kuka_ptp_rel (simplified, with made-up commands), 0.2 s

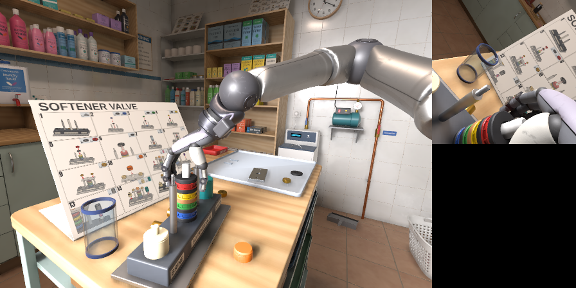R joints 135 54 47 124 -104 -51 61, 478 -115 113, -1 0 -100, 97 23 0, 56, tips 13 5 105, 17 74 105, 3 74 105, -11 74 102. Torso joints 726. Base. Camera 229 191 271, 50 -84 -19, -86 -52 3

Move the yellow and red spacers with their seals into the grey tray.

PTP_REL {A1 -0.75, A2 -0.12, A3 -0.25, A4 -0.07, A5 -1.08, A6 0.45, A7 0.61}
GRIP(56.1)
